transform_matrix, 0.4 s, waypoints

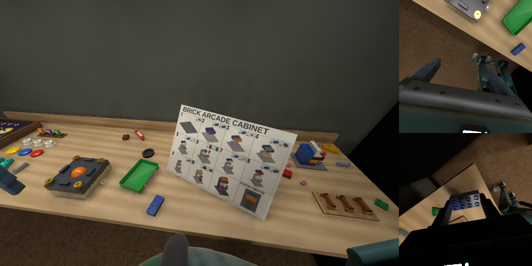R 158 -676 898, 1 0 -100, -82 57 -1, 62. L 321 398 1102, 1 -1 -100, 0 -100 1, 110. Base. Camera 116 -12 1355, 80 -11 -59, -14 -99 0
right matrix: -0.573 -0.820 0.011 0.158 -0.820 0.573 0.000 -0.676 -0.007 -0.009 -1.000 0.898; gripper: 0.062
left matrix: 1.000 0.001 0.010 0.321 0.001 -1.000 -0.010 0.398 0.010 0.010 -1.000 1.102; gripper: 0.110
base: 0.000 0.000 0.000

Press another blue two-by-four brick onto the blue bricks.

right matrix: -0.500 -0.866 0.011 0.217 -0.866 0.500 0.000 -0.656 -0.005 -0.010 -1.000 0.967; gripper: 0.052
left matrix: 1.000 0.001 0.010 0.321 0.001 -1.000 -0.010 0.399 0.010 0.010 -1.000 1.102
